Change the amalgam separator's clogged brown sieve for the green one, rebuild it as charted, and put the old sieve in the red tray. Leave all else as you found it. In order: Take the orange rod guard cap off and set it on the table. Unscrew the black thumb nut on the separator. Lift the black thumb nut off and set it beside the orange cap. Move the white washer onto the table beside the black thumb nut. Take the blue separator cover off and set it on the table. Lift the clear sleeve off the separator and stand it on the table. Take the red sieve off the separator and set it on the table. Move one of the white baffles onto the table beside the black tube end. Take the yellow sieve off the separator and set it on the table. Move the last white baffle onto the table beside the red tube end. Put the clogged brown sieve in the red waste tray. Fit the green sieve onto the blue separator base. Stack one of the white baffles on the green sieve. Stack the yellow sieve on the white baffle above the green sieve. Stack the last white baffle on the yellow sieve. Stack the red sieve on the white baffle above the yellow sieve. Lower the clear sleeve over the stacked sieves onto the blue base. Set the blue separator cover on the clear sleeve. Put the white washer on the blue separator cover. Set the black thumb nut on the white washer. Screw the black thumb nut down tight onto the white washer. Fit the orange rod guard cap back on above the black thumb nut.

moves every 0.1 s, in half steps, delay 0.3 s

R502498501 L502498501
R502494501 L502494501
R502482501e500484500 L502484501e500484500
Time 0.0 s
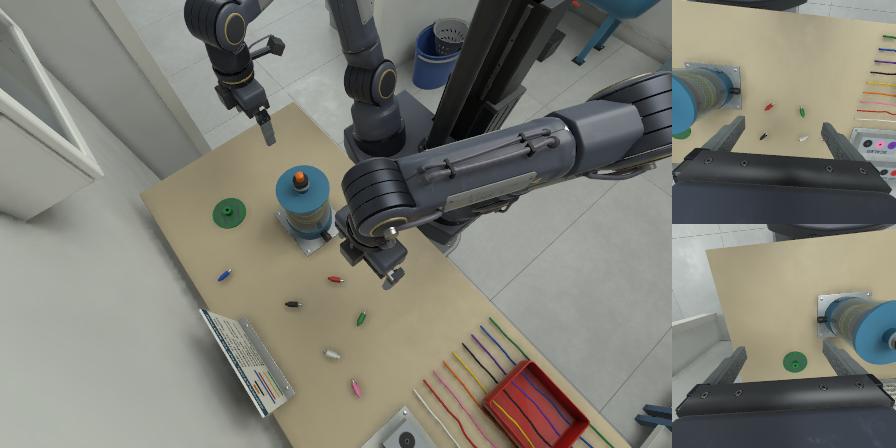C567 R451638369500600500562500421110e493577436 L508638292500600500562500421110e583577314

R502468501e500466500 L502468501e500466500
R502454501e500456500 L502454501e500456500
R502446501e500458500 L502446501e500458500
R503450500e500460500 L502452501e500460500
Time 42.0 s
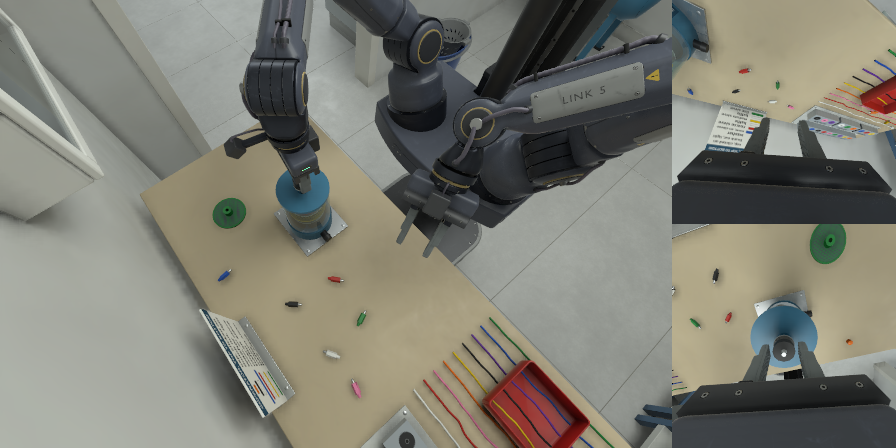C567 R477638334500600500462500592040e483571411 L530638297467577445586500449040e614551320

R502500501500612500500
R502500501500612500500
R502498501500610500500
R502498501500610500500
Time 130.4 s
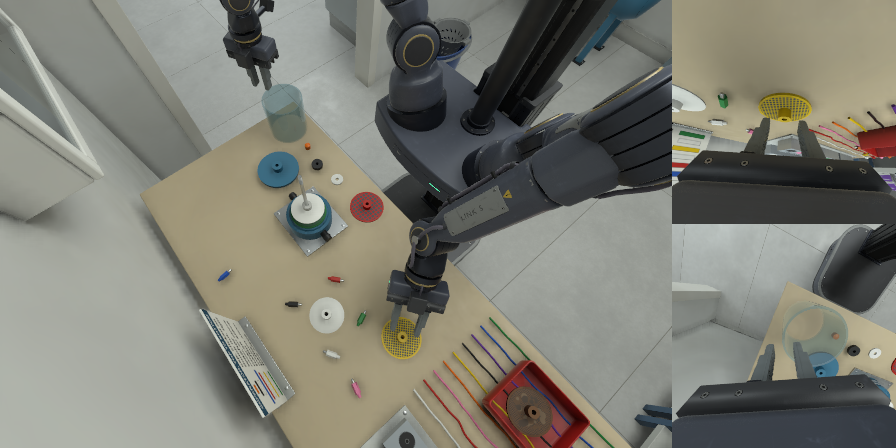C567 R447652414500600500592500460026e509555444 L530680264485577438597499476040e574564302

L501502498
hold
L502498501500500500460
hold
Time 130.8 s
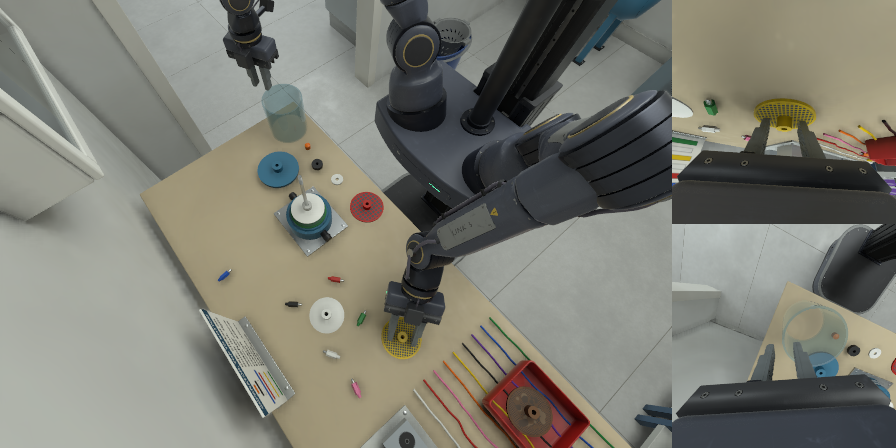C567 R447652414500600500592500460026e509555444 L529684260485576437597500476040e570568298

hold
hold
hold
hold
hold
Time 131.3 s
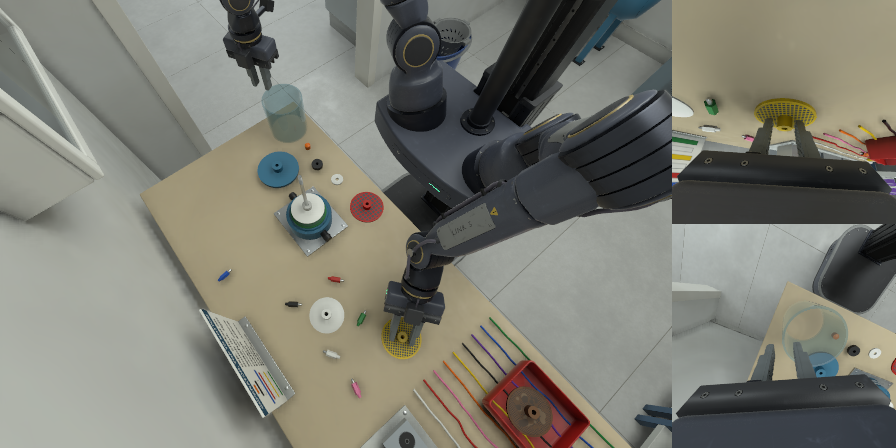C567 R447652414500600500592500460026e509555444 L529684260485576437597500476024e570568298

hold
L502476501
L499450504
L495424511500504500500
L487406521500508500500
L475400534500514500500
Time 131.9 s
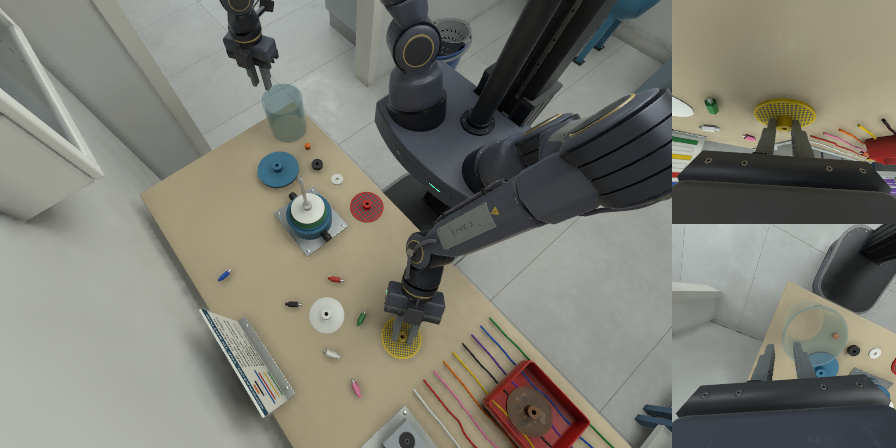C567 R447652414500600500592500460026e509555444 L529683260485576437597500476021e571567299

L467406545500518500500
L462410552500520500500
L460410555500522500500
L460412555500522500500
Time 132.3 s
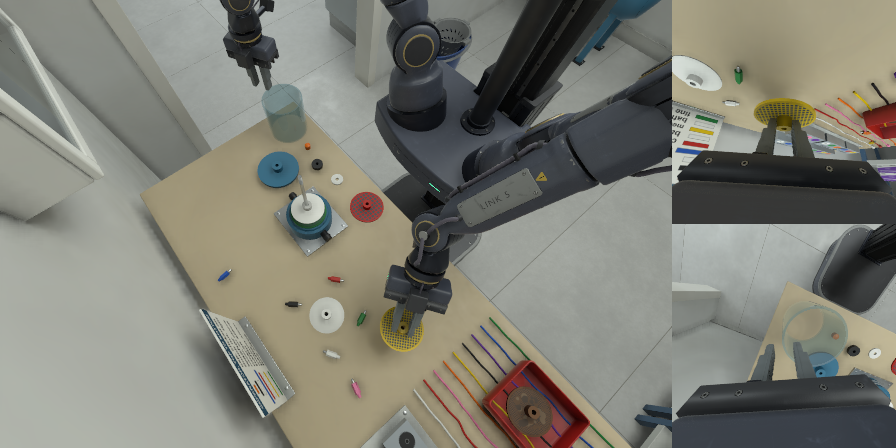C567 R447652414500600500592500460026e509555444 L526664265481577439595500470021e584557307

L458412558500522500500
L455420561500522500500
L452426566500524500500
L446438574499524502500
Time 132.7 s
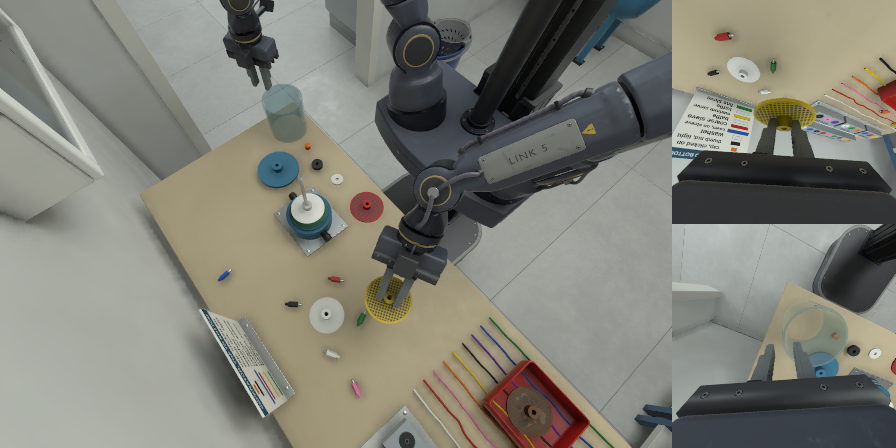C567 R447652414500600500592500460026e509555444 L518647275473577442590500457021e596552314

L440450582499524502500
L436464587500524500500
L437478590500524500500
L437488590500524500500
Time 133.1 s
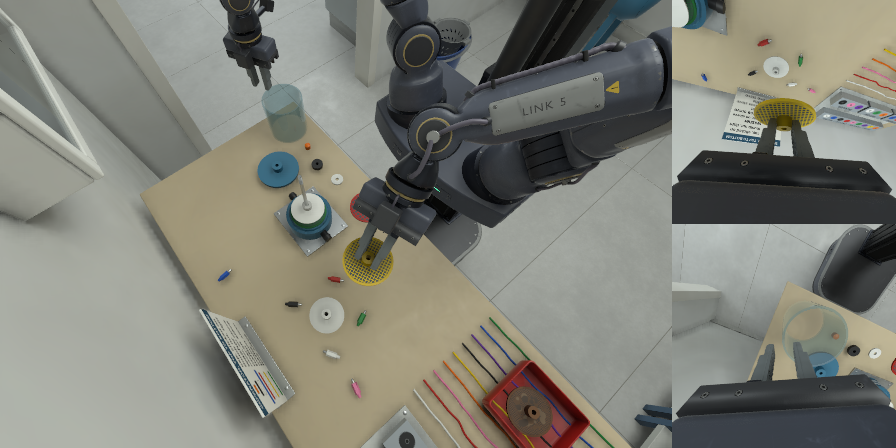C567 R447652414500600500592500460026e509555444 L506629291462576448581500441021e600551317

L436494592500524500500
L436496592502522501500
L439498587502522501500
L449506574502518501500
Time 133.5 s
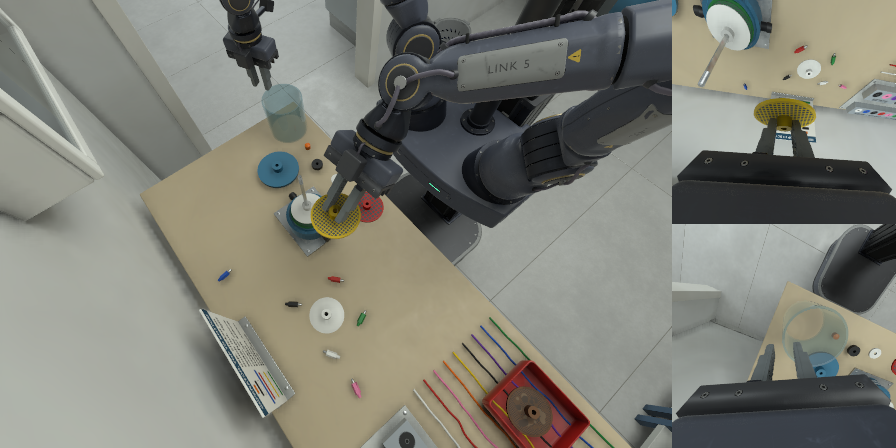C567 R447652414500600500592500460026e509555444 L492624310454577455569499427021e591551319

L463516555499514502500
L480524530499508502500
L495524511
L502516501
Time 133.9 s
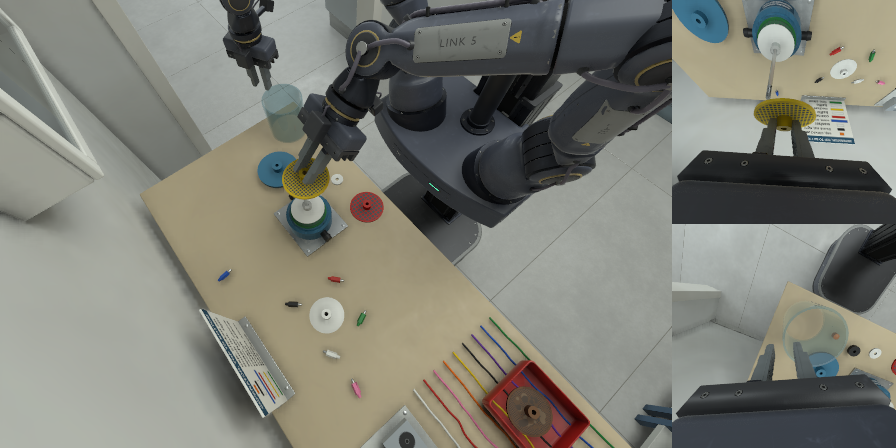C567 R447652414500600500592500460026e509555444 L479624328448577464557500418021e578553322

hold
hold
L504498498
hold
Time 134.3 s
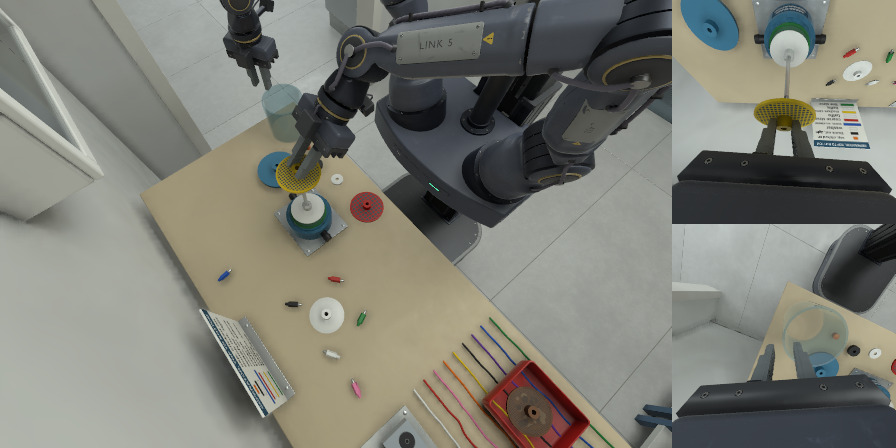C567 R447652414500600500592500460026e509555444 L476629333446577465554500416021e574554324

hold
L504498498
hold
L504498498
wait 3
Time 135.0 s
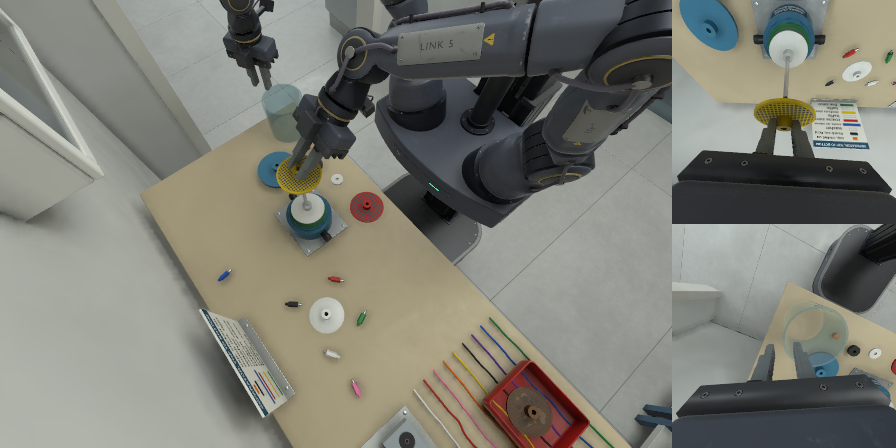C567 R447652414500600500592500460026e509555444 L476629332446577465554500416021e574554323

L503502500
L503506500
L502510501
L502510501
L503510500
L504510501e494504491
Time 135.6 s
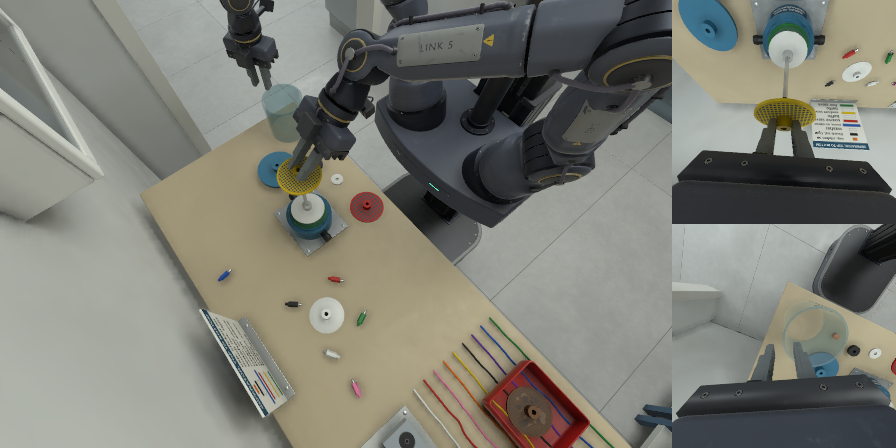C567 R447652414500600500592500460026e509555444 L476630332446577465554500416021e574554323

L504510501e493504492
L503510500
L503510500
L503510500
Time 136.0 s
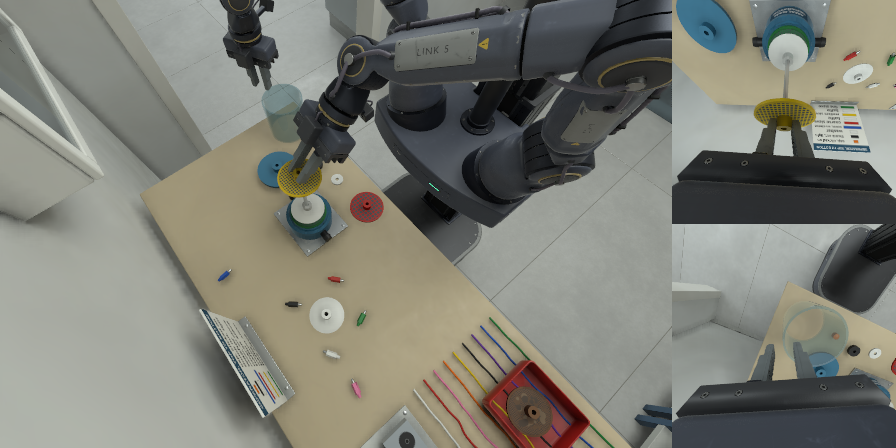C567 R447652414500600500592500460026e509555444 L476632332446576465554500416021e573555323

L503510500
L503510500
L503510500
L503510500
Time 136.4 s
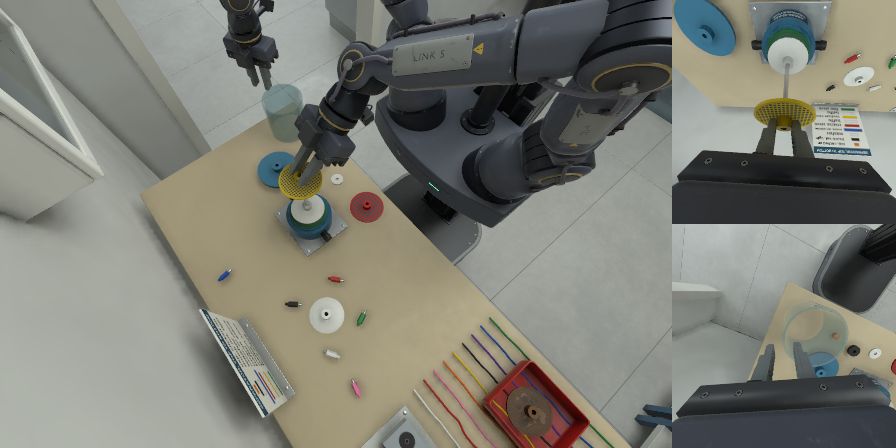C567 R447652414500600500592500460026e509555444 L476635332446577465554500416021e571555323

L503510500
hold
L503498500
hold
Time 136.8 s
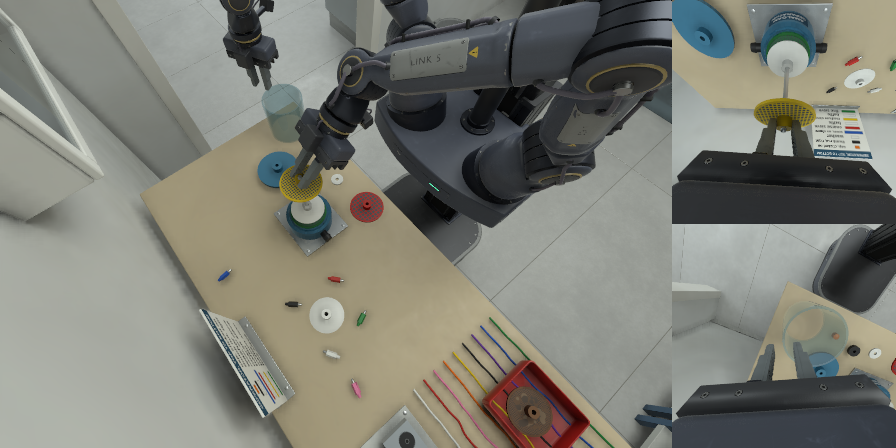C567 R447652414500600500592500460026e509555444 L476637332446576465554500416021e570556323

hold
hold
hold
hold
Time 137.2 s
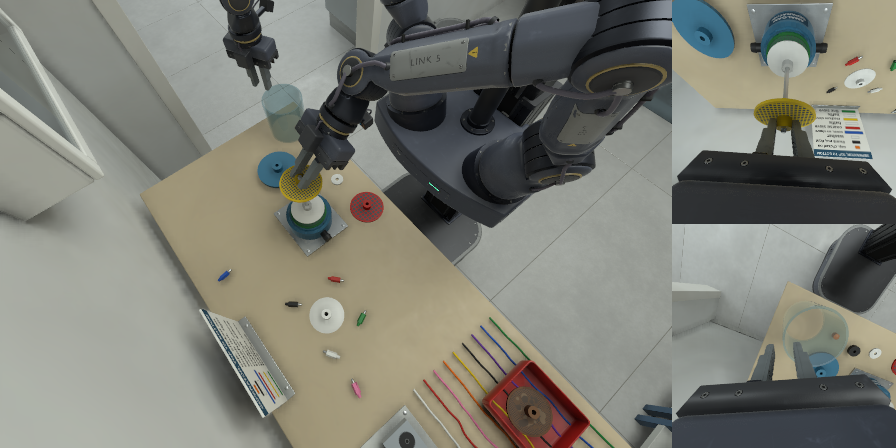C567 R447652414500600500592500460026e509555444 L476637332446576465554500416021e570556323

hold
L504496501
L504494501
L504498501
L503504500
L503506500
L503506500
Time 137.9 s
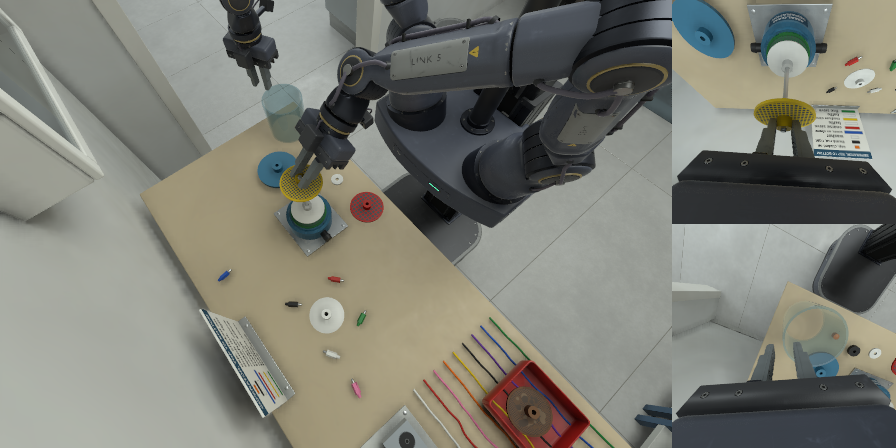C567 R447652414500600500592500460026e509555444 L476637332446577465554500416021e571556323

hold
L503498500
hold
hold
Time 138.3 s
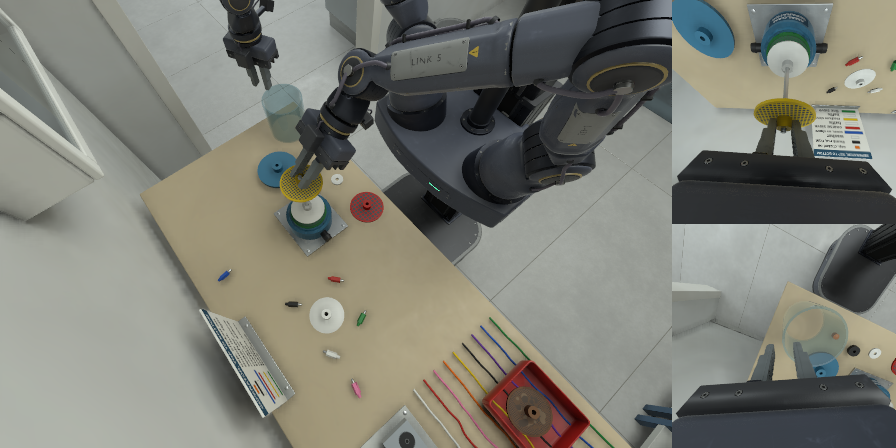C567 R447652414500600500592500460026e509555444 L476637332445576465554500416021e570556323

hold
hold
hold
hold
L503496500
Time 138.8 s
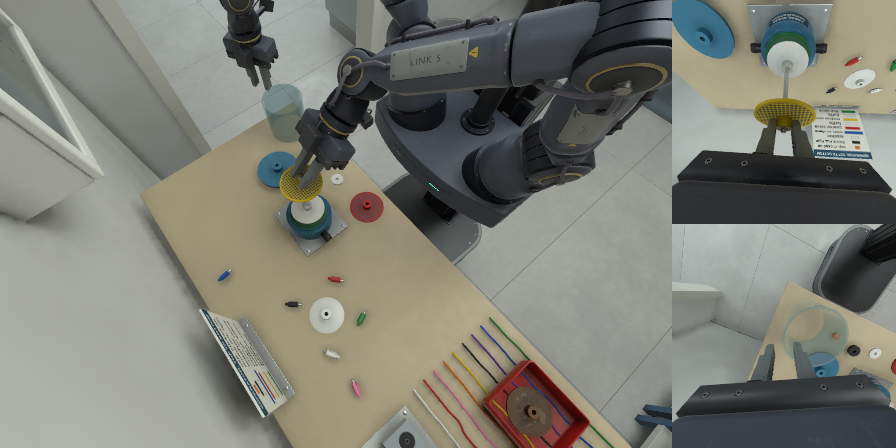C567 R447652414500600500592500460026e509555444 L476637332446577465554500416021e570556323

L503494500
L503498500
L503504500
L503508500
L503506500
L503498500500500500500
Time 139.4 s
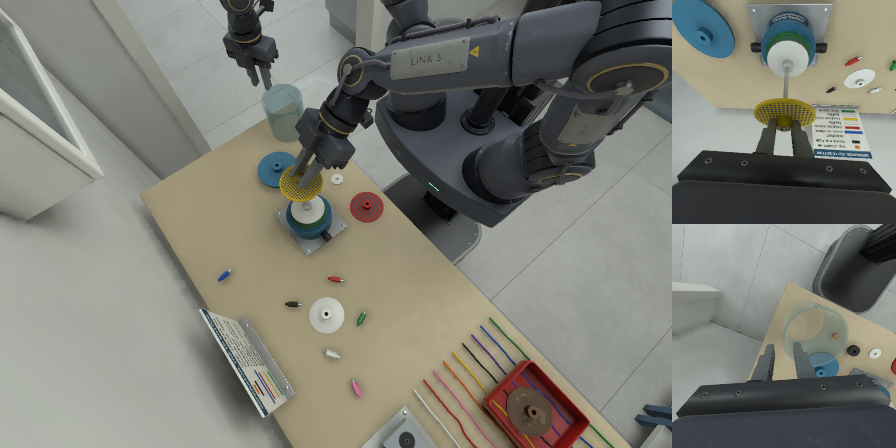C567 R447652414500600500592500460026e509555444 L476637332446577465554500416021e571556323

hold
hold
hold
hold
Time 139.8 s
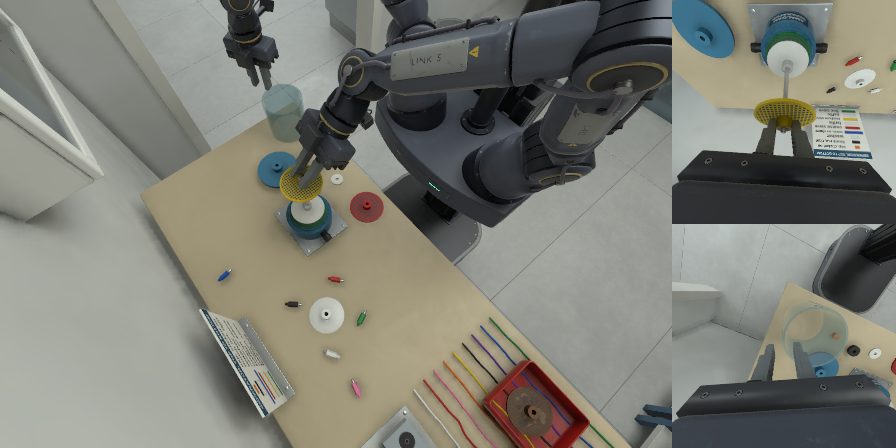C567 R447652414500600500592500460026e509555444 L476637332446576465554500416021e570556323

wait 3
L503494500
hold
L503500502
L503506502
L503508500
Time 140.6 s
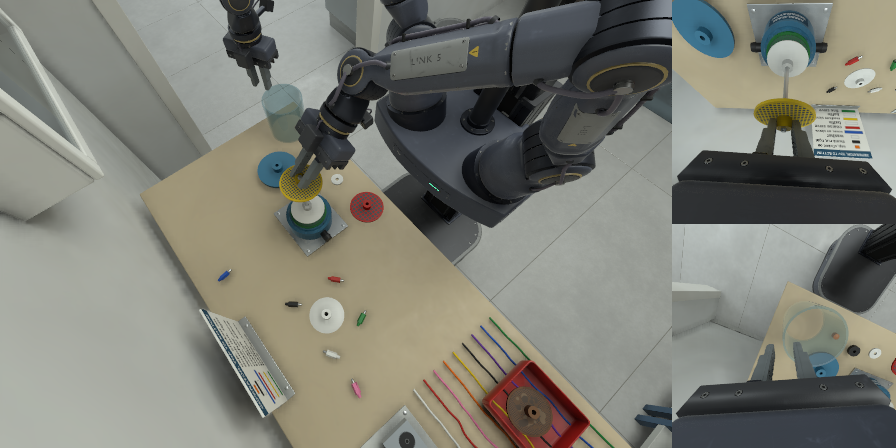C567 R447652414500600500592500460026e509555444 L476637332446576465554500416021e571556323

hold
L503502500
L503500500
hold
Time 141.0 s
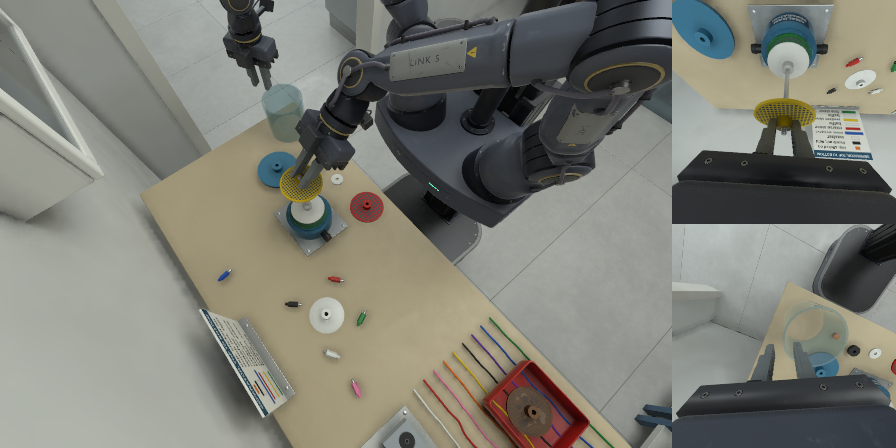C567 R447652414500600500592500460026e509555444 L476638332446576465554500416021e570556324

hold
L503508500
L503526500
L503548500
L503564500
